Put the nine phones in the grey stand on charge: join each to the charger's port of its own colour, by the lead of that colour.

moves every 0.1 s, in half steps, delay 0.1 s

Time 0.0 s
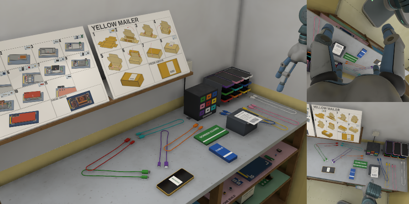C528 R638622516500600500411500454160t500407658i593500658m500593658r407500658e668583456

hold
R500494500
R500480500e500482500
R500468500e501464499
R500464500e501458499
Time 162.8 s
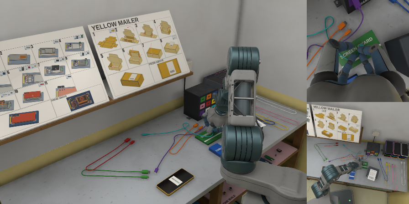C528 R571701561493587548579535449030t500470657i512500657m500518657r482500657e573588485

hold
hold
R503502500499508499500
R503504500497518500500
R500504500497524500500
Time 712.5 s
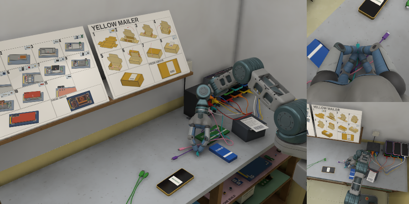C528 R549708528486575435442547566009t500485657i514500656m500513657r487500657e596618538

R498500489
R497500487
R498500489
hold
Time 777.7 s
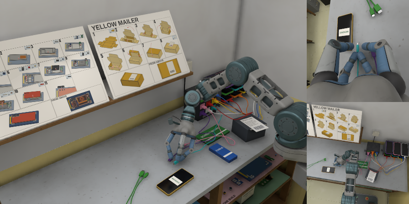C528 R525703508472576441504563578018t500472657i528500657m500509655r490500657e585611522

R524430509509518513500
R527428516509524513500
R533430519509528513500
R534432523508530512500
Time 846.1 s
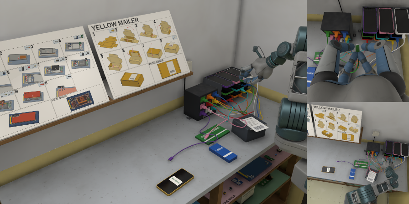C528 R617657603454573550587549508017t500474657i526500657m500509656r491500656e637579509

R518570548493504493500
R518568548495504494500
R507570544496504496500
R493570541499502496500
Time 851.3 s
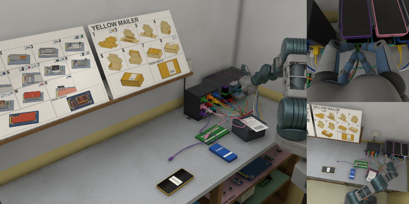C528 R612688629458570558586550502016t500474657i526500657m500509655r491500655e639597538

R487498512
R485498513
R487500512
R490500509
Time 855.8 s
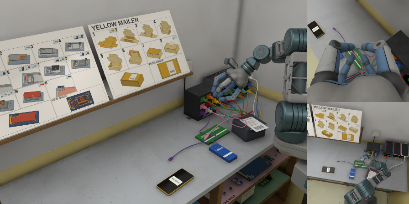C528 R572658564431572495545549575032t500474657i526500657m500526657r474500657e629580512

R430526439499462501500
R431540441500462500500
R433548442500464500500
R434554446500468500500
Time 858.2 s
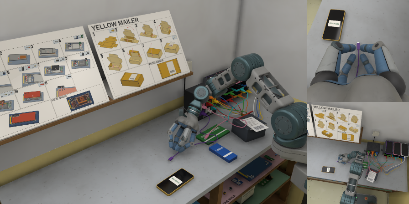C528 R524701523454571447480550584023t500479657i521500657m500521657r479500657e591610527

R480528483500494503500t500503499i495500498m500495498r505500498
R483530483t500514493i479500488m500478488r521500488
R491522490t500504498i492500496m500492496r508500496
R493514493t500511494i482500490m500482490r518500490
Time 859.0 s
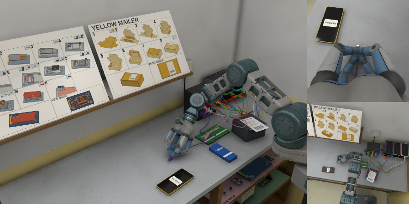C528 R519708518455571445477550584003t500488654i509500653m500511654r491500653e587615527

R499506499r496500502
Rt500502499i496500498m500497499r503500499
Rt500504498i493500497m500495498r505500498
Rt500505497i492500496m500494497r506500497
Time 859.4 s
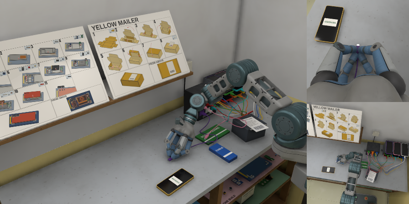C528 R519709518455571445477550584008t500485656i513500655m500511654r488500654e587616527

Rt500504498i492500497m500493497r507500497
Rt500504498i492500496m500492496r507500496
R499502499t500504498i491500495m500491495r508500496
R499504499t500505498i490500495m500490495r509500496
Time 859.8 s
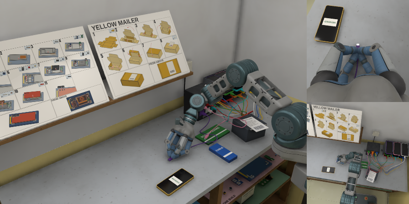C528 R519709518455571445477550584004t500487654i511500654m500510654r491500653e587616527

Rt500505497i489500494m500489494r510500495
R499504499t500506497i488500493m500488493r511500494
Rt500495503i507500503m500509504r490500504
Rm500510504r489500505
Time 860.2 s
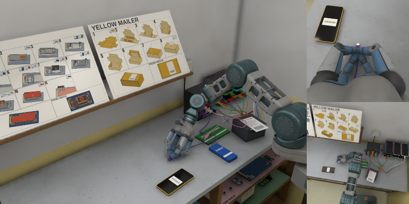C528 R519709518455571445477550584003t500488654i510500654m500510654r491500654e587616527

Rm500512505r487500506
Rm500511505r487500506
Rm500512506r486500506
R500508500m500513506r486500506
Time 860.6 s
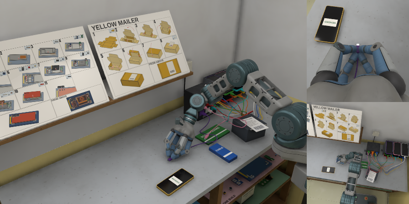C528 R519709518455571445476550584010t500483657i517500657m500512655r488500655e587616527

Rm500513506r485500506
Rm500514506r484500506
Rt500491500i509500500m500490497r508500498
Rm500487496r512500496
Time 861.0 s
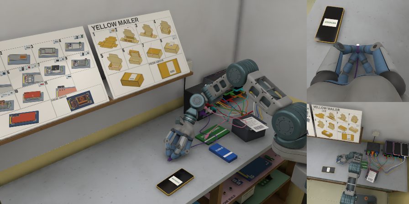C528 R519709518455570445476550584011t500483657i517500657m500513655r487500655e587616527

Rm500488496
Rm500493498r508500498
Rr507500497
Rm500494497r506499497
Rm501495497r506499497
Rm501495498r505499498
Rm501496498r505499498
Rm501496498r504498498
Rm501497499r504498499
Rm502497499r503498499
Rm502498499r503498499
Rm502498499r502497499
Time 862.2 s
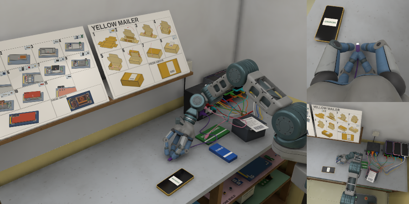C528 R519709518455571445476550584016t500474657i526500657m500509656r491500656e587616528

R497504497m502499499r502497499
R497500497m502499500r501497500
R497494497m502499500r501497500
R499490499m502499500r502497500
R500490500m500489495r511500495
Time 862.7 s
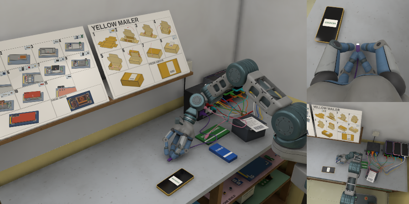C528 R519708518455571445477550584016t500474657i526500657m500509657r490500656e587615527

Rm500488495
R501496499
R501498499r510500495
Rr511500495
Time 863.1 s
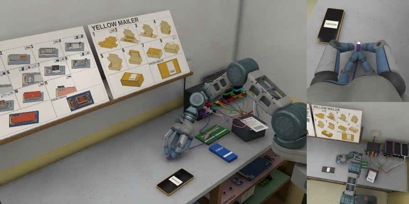C528 R519707518455571445477550584015t500474657i526500657m500508657r491500657e587614527

hold
hold
R500500500
hold
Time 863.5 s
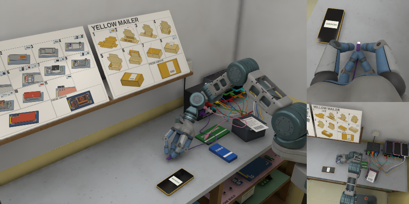C528 R519707518455571445477550584015t500474657i526500657m500508657r492500657e587614527

hold
hold
R500504500m500509499r489500499
R500506500m500518500r478500499
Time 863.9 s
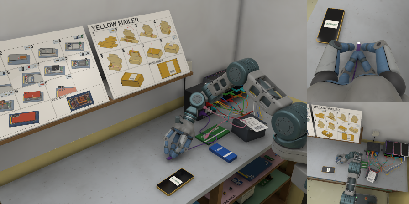C528 R519707518455571445477550584015t500474657i526500657m500508657r492500657e587614527

Rr478500500
R500502500r487500501
Rm500507501
R501502501m500506501
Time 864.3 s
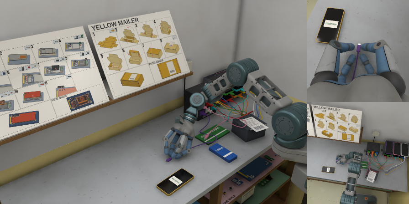C528 R519707518455571445476550584028t500474657i526500657m500522656r477500655e587615527

R500498500m500507502r494500503
R500496500m500507502r494500503
R500496500m500506502r494500503
R500496500r495500503
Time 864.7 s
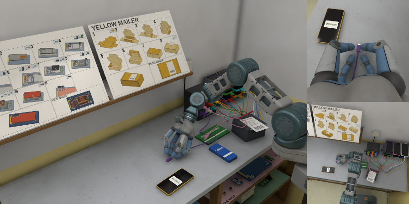C528 R519707518455571445477550584033t500474657i526500657m500526657r474500657e587614527

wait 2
Rm500499500
Rr498500500
R501500499500502500500m500498500
R500498497500516500500
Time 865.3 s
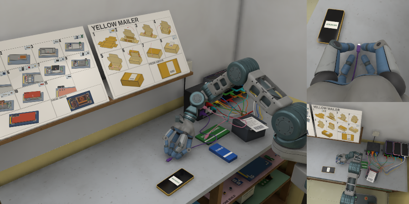C528 R519706518455571445477550584034t500474657i526500657m500528658r473500658e587614527

R500494497500528500500m500498500r499500501
R499496496500522500500r500500501
R499502499r502500499
Rr503500499
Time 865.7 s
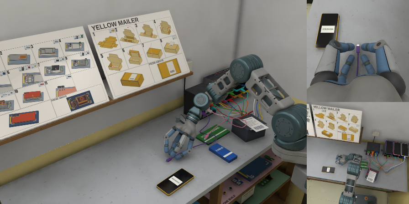C528 R519706518448571452489550586033t500474657i526500657m500526658r472500659e589609523

R500504500
hold
hold
hold
hold
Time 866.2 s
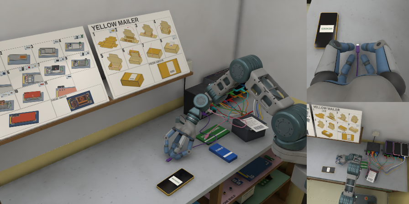C528 R519706518448571452489550586032t500474657i526500657m500525658r474500658e588610523

Rm500492500r508500500
hold
hold
hold
hold
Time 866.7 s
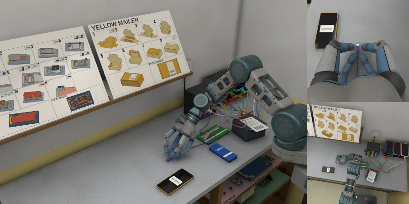C528 R519706518448571452489550586025t500474657i526500657m500518658r482500658e588610523

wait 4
R497504497
R496506496
R495506494
R495506494
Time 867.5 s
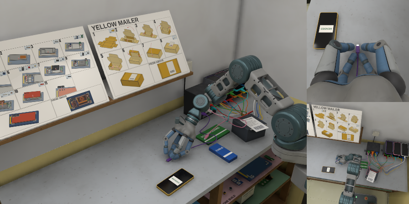C528 R518707517448571452489550586024t500474657i526500657m500518658r482500658e588610523

R495504494
R496504496m500501500r499500500
R497506497m500502500r498500500
R499506499m500503500r497500500
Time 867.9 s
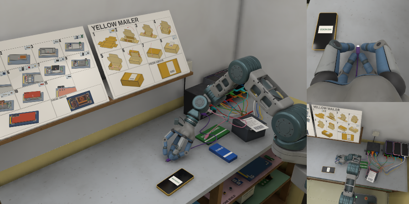C528 R517708516448571452489550586023t500474657i526500657m500517657r484500657e587611523

R499506499m500505501r495500501
Rm500506502r493500502
Rm500507503r492500503
hold
hold
R499506499
R499508499
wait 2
Rm500502503r498500503
Rm500503504
hold
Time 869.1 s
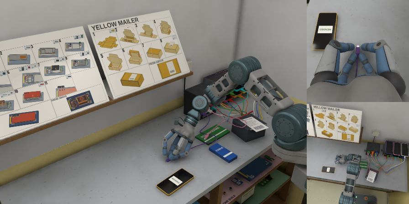C528 R517708516448571452489550586023t500474657i526500657m500516657r484500656e587611523

Rm500506504r495500504
Rm500510504r492500504
Rm500493499r508500499
Rm500484493r514500494
hold
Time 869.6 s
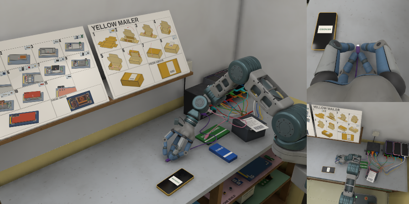C528 R517708517448571452489550586019t500474657i526500657m500512657r488500657e587611523

Rm500491495r508500497
Rm499493497r505501499
Rm499493497r505501499
Rr504501498
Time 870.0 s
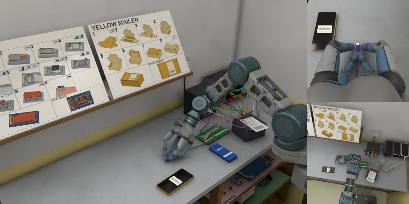C528 R517709516448571452489550586015t500474657i526500657m500508656r492500657e587612523

Rr504501498
Rr503501498
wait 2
R500498500
R500494500
R500490500
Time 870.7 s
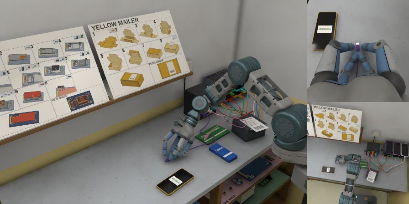C528 R517708516448571452489550586015t500474657i526500657m500508657r491500657e587611523

R501488499
R501490499
R500492500
hold
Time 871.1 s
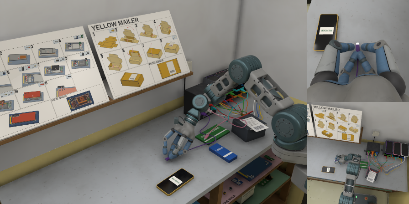C528 R517706516448571452489550586015t500474657i526500657m500508657r491500657e587610522

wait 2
R500502500
R500506500
R500506500
R500504500
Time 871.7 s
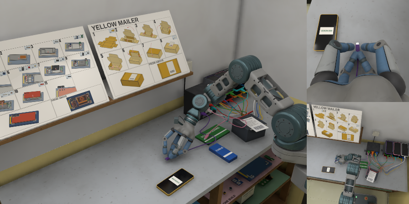C528 R517707516448571452489550586015t500474657i526500657m500508657r491500657e587610522

R500502500
hold
hold
Rm500509500r491500500
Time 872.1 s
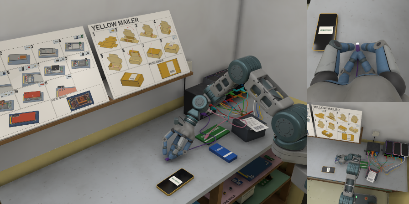C528 R517707516448571452489550586015t500474657i526500657m500508657r491500657e587610523

hold
Rm500509500r491500500
Rm500508500r493500500
Rm500503501r497500501
